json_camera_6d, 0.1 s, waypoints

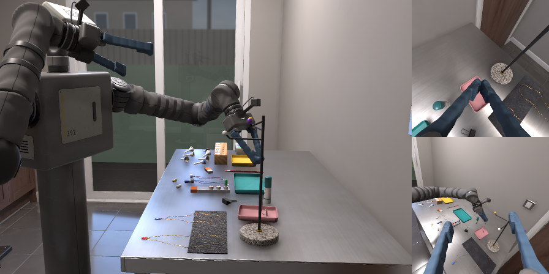R -187 -203 990, 77 18 62, 64 -26 -72, 124. L 164 71 1188, 39 86 -34, -78 12 -61, 0. Camera 492, 1 -98 -20
{"right": {"position": [-0.187, -0.203, 0.990], "rotation": [-0.032, -0.950, 0.312, 0.641, -0.259, -0.723], "gripper": 0.124}, "left": {"position": [0.164, 0.071, 1.188], "rotation": [0.482, -0.504, -0.717, -0.782, 0.121, -0.611], "gripper": 0.000}}

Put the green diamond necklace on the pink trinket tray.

{"right": {"position": [-0.187, -0.203, 0.990], "rotation": [-0.032, -0.950, 0.312, 0.641, -0.259, -0.723], "gripper": 0.124}, "left": {"position": [0.149, 0.099, 1.196], "rotation": [0.466, -0.524, -0.713, -0.785, 0.127, -0.607], "gripper": 0.000}}
